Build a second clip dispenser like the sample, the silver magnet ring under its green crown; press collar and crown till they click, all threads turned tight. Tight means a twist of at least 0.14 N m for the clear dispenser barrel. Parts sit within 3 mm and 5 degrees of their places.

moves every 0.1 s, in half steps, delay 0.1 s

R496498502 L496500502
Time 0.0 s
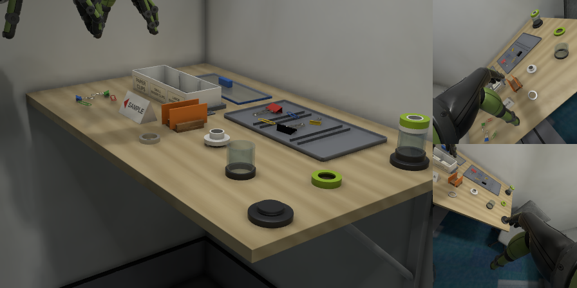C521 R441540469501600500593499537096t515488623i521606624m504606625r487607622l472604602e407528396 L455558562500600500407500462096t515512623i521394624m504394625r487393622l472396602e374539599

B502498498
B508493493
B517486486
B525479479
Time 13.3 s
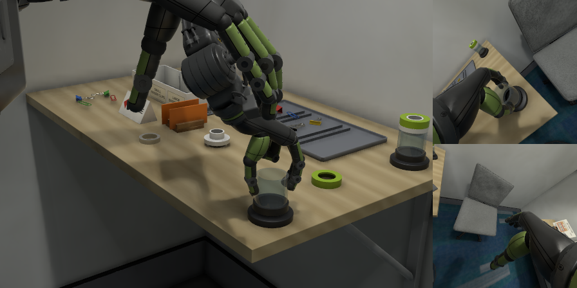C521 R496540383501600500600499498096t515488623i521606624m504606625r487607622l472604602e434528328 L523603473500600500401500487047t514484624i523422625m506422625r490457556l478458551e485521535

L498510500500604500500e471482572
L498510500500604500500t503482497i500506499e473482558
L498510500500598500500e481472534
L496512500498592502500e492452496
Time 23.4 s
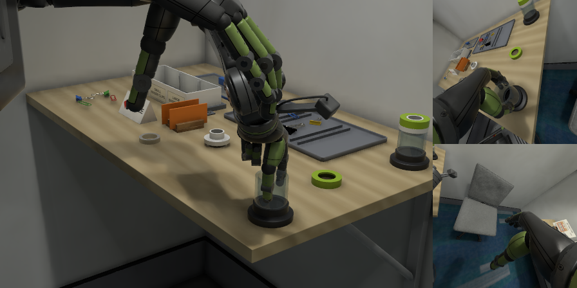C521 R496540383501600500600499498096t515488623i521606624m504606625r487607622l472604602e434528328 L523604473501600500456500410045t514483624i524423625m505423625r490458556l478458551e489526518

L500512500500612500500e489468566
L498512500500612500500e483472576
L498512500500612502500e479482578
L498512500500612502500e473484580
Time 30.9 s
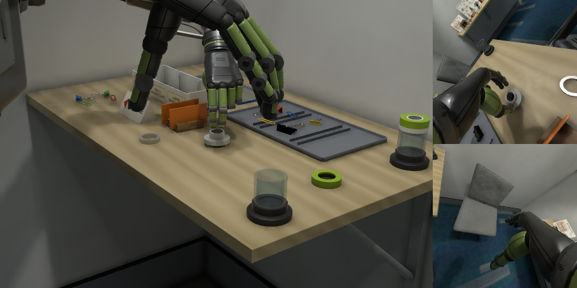C521 R497540383500600500600500497096t515488623i521606624m504606625r487607622l472604602e434528328 L501603555500600500485500599045t515483624i524423625m506423625r490460566l479461560e430533589

hold
hold
L502508500
L504522500
L502532500
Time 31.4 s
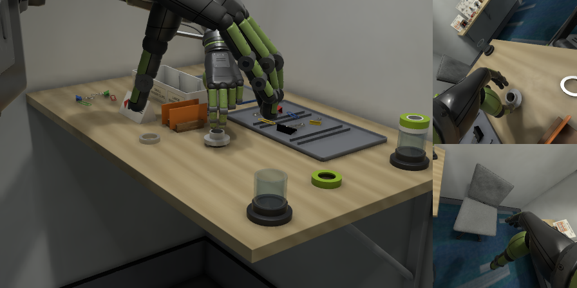C521 R496540383500600500600500497096t515488623i521606624m504606625r487607622l472604602e434528328 L501605555500600500485500599045t515483624i524423625m506423625r490460566l479461560e432534588

L500532500t500493500i500506500m500506500
L498520500t500496500i500502500m500502500
L498508500t501483497i499507499m500508498r500500498l500500498
Lt500495500i500505500m500505500r500500499l501500500
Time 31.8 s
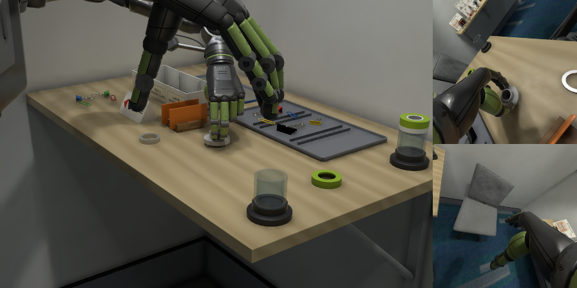C521 R497540383500600500600500497096t515488623i521606624m504606625r487607622l472604602e434528328 L502611555500600500485500599034t515476624i523427625m506427625r490460566l478461560e433536588

L498498498
Lt500499500i500501500m500501500
Lt502481494i499507498m500507497r500499498l500500498
Lt503468487i498513496m499513494r500500497
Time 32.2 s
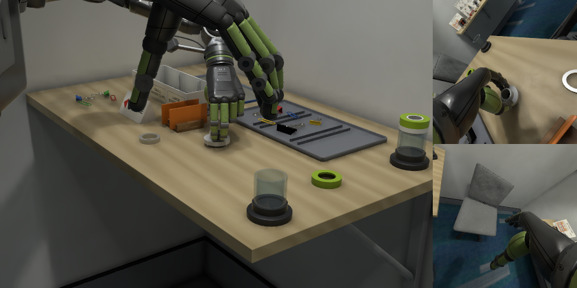C521 R497540383500600500600500497096t515488623i521606624m504606625r487607622l472604602e434528328 L502611555500600500485500599026t516472624i523431625m506431625r490460565l479461559e433536588

Lt504466485i498516495m499516493r500500497l501500497
L498494498t503467485i498519494m499518493r500500497l501500497
L502478488m500518493r500500497
L508460470t502469486m500517493r500500497l500500498
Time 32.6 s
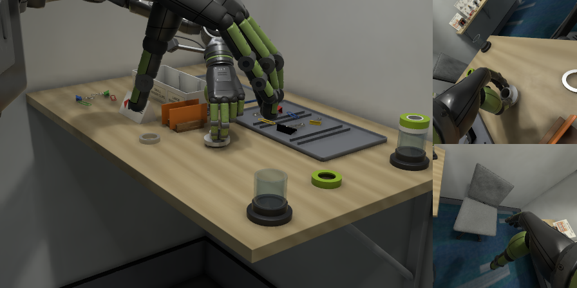C521 R497540383500600500600500497096t515488623i521606624m504606625r487607622l472604602e434528328 L502609554500600500485500599023t516469623i523431625m505432624r490460561l479461555e433535588

L515452442t502471488i498517495m501515494r500500497l500500498e512484498
L521456418t501474490i498515496m501514495l500499498
L524460404t501477492i499513497m500512496r500499498l500499498
L526464400t501479493i499512497m500511496l500499498
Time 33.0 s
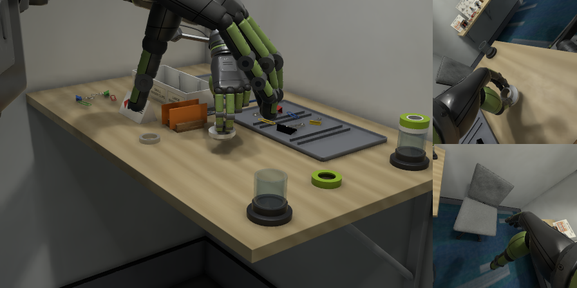C521 R496540383500600500600500497096t515488623i521606624m504606625r487607622l472604602e434528328 L506601541499600500485500599023t516470623i523431625m506432625r490460558l479460553e438533586

L526466398t501481494i499510497m500510497r500499498
L526468396t500483495i498509498m500509497r499499499l500499499e558488473
L526468398t500484495i498508498m500508497r499499499
L526468398r499499499l500499499
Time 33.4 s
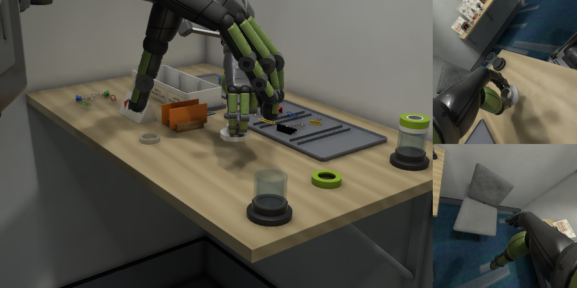C521 R497540383500600500600500497096t515488623i521606624m504606625r487607622l472604602e434528328 L512593516499600500485500599024t515471624i524432625m506432625r490458557l478459551e451531580

L524470398t501482495r500498499
L526470398498498498500t502480494i499510498m500510497
L526472398t502478492i499511497e565484447
L526474398t502479493e563482439
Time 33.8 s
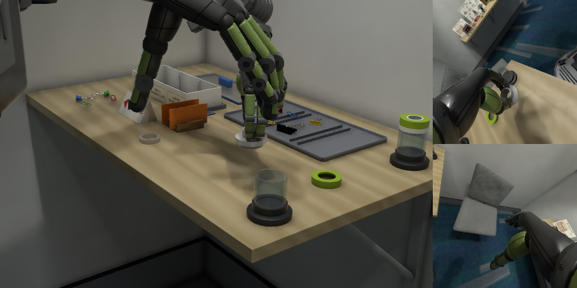C521 R497540383500600500600500497096t515488623i521606624m504606625r487607622l472604602e434528328 L517588496499600500484500599024t515470624i524432625m507431625r490457556l478458551e465529569

L524482404t502480493i498510497e559488435
L521494416t502481493e549498441
Re504504502 L513512444t502482494e535506455
L506524472
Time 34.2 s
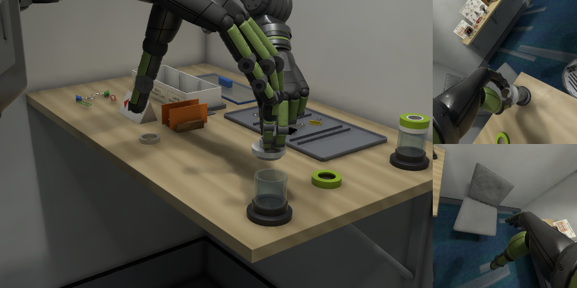C521 R497540382501600500600499497096t515488623i521606624m504606625r487607622l472604602e434528328 L523587475499600500484500599024t516470624i524431625m507432625r490457556l478458551e475528557

L500518492
Lt501481493
hold
hold
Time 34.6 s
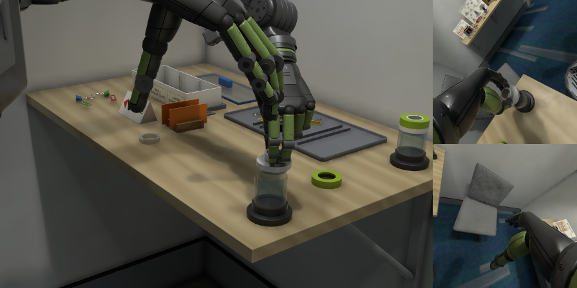C521 R497540383500600500600500497096t515488623i521606624m504606625r487607622l472604602e434528328 L523589474500600500484500599024t516471624i524432625m507432625r490457556l478458551e476529556

Lt501479493i499511497m499511496
Lt501478493i499512497
L498500502t501477492
L498500504t501478493
L498498504t501479493i498511497
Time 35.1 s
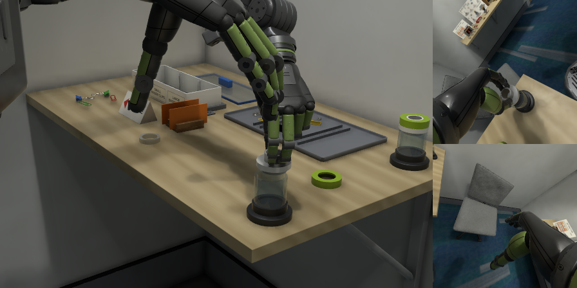C521 R497540382500600500600500497096t515488623i521606624m504606625r487607622l472604602e434528328 L523589474500600500484500599023t516470623i524432625m506432625r490457556l478458551e476530556

Lt501480493m500510496
Lt501481493i498510497
Lt501482494
L496500502m500509497
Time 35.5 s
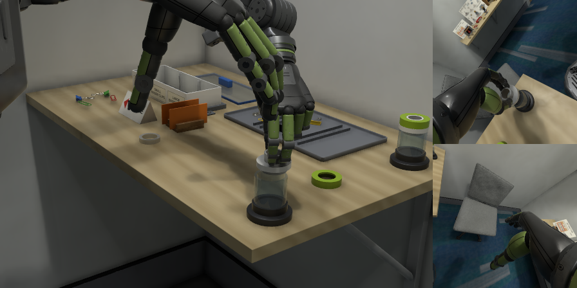C521 R497540382500600500600500497096t515488623i521606624m504606625r487607622l472604602e434528328 L523589474500600500484500599024t516471624i524432625m506432625r490457556l478458551e476529556

L494506506t502480493
L494510508
L496510504t502479493m500510496
L498508502
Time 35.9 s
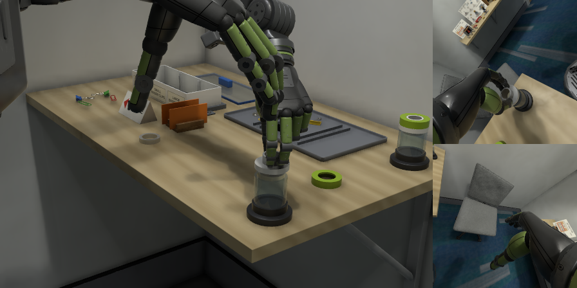C521 R497540383500600500600500497096t515488623i521606624m504606625r487607622l472604602e434528328 L523591475500600500484500599024t516471624i524432625m506432625r490457556l478458551e475531557

L498508502t501478492i498511497m500511496
L498508502
L498510502
L498510502i499512497
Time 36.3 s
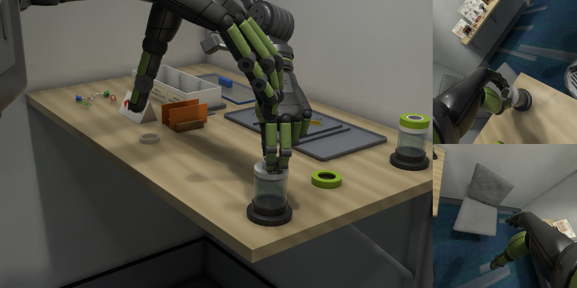C521 R497540382500600500600500497096t515488623i521606624m504606625r487607622l472604602e434528328 L523594475500600500484500599024t516470624i523432625m506432625r490457556l478458551e475532557

hold
hold
hold
L498508500t502468487i498516495m500515494
L498514500t503466485i497518494m499516493
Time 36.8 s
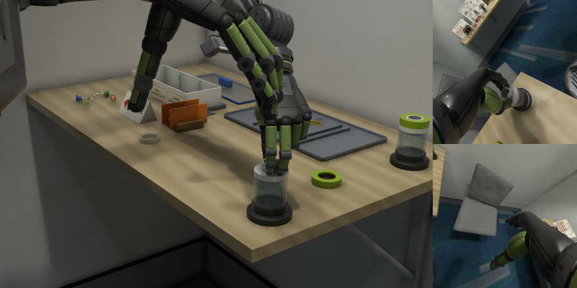C521 R496540383500600500600500498096t515488623i521606624m504606625r487607622l472604602e434528328 L523594475500600500484500599023t516471624i524432625m506432624r490457556l478458551e475532557

L496518502t503464484i497519494m499518493
L498524502
L498530502
L498532502
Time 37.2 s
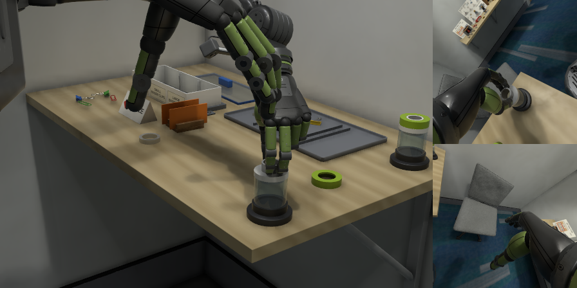C521 R496540383501600500600499498096t515488623i521606624m504606625r487607622l472604602e434528328 L523594475500600499484501599023t516471624i523433625m506433624r490457556l478458551e475533557

hold
hold
L498518502
L498504502
L498500502e502494498
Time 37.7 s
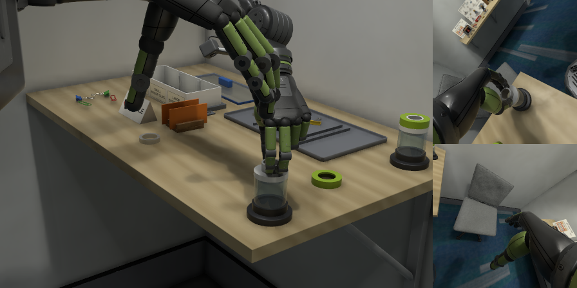C521 R496540383501600500600499497096t515488623i521606624m504606625r487607622l472604602e434529328 L523594475500600500484500599023t516471624i523433625m506433624r490457556l478458551e475533556

hold
hold
hold
L498506500
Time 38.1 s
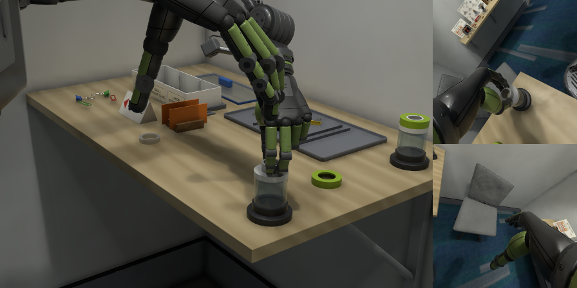C521 R496540383500600500600500497096t515488623i521606624m504606625r487607622l472604602e434528328 L523594475500600500484500599023t516471624i523433625m506433625r490457556l478458551e475532557

L498512500
L498516502
L498522502
L498528502
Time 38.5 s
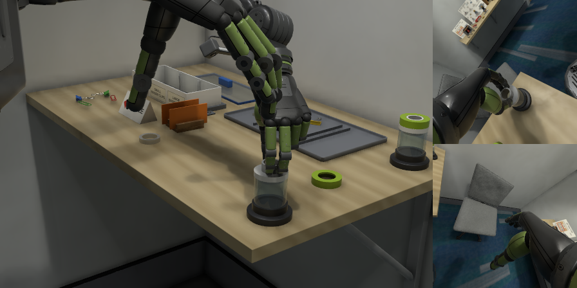C521 R496540383501600500600499497096t515488623i521606624m504606625r487607622l472604602e434528328 L523594475500600499484501599023t516471624i523433625m506433625r490457556l478458551e475532556

L498532502
L498538502
L498542502
L498544502
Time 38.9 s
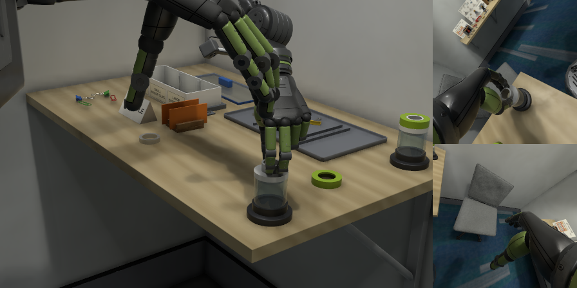C521 R496539383501600500600499498096t515488623i521606624m504606625r487607622l472604602e434528328 L523594475501600500484501599023t516471624i523433625m506433625r490457556l478458551e476532556

L498540502
L504502500500500500500
hold
hold
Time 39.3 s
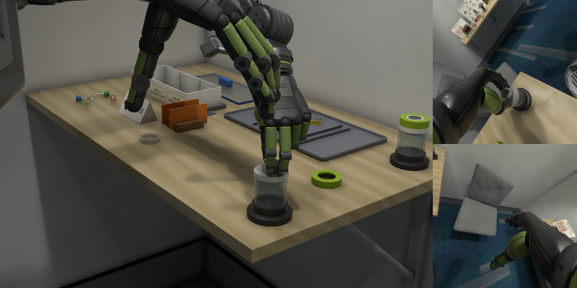C521 R497540382500600500600500497096t515488623i521606624m504606625r487607622l472604602e434528328 L523594474500600500484500599023t517471624i523433625m506434625r490457556l478458551e476532556

hold
hold
L500502504
hold
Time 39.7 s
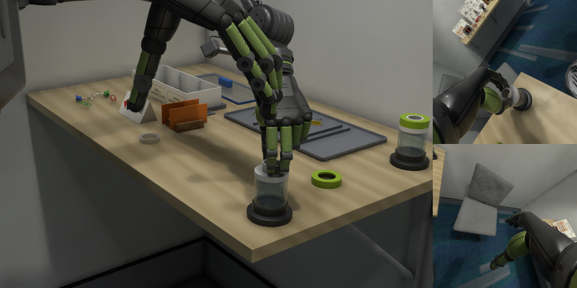C521 R496540382500600500600500497096t515488623i521606624m504606625r487607622l472604602e434528328 L523594474500600500484501599023t517471624i523433625m506434625r490457556l478458551e476532556

L500500502
L500496502
L500494504
hold
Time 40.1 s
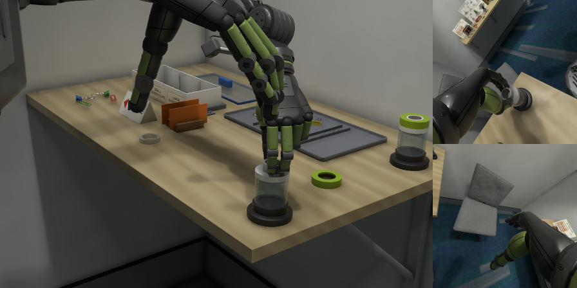C521 R497540382500600500600500497096t515488623i521606624m504606625r487607622l472604602e434528328 L523594474500600500484500599023t517471624i523432625m506433625r490457556l478458551e475532556

hold
hold
hold
L498490500
L498486500
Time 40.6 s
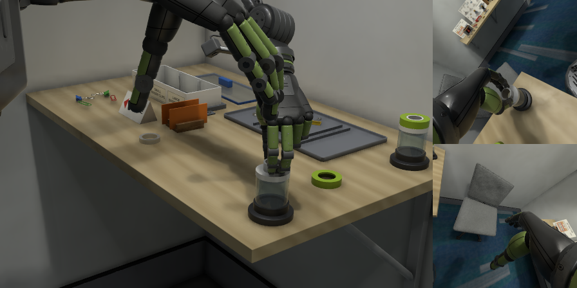C521 R497540383500600500600500497096t515488623i521606624m504606625r487607622l472604602e434528328 L523593475500600500484500599023t517470624i523432625m505433625r490457556l478458551e475532557

Lt501464484i498519494
hold
hold
hold
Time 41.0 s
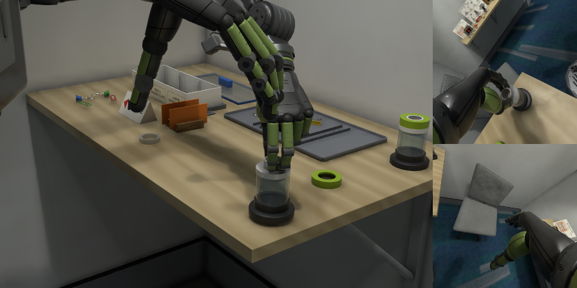C521 R497540383500600500600500497096t515488623i521606624m504606625r487607622l472604602e434528328 L523593474501600500484500599023t516470624i524433625m506433625r490457556l478458551e475532557

hold
hold
hold
L498500502
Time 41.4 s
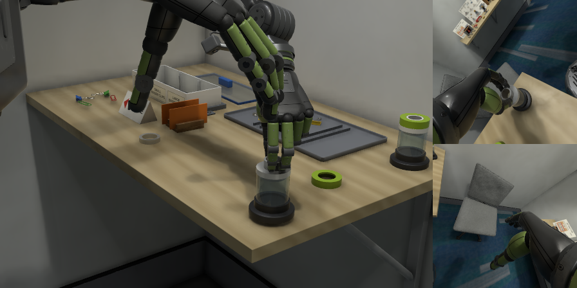C521 R497540383500600500600500497096t515488623i521606624m504606625r487607622l472604602e434528328 L523593474501600500484500599023t516470624i524433625m506433625r490457556l478458551e475532557

L498506502t501472489i498514495m500514494
Lt500490498i499505499m500505499
L496500500t500501500i500499500m500499500
Lt500502500i500497500m500497500
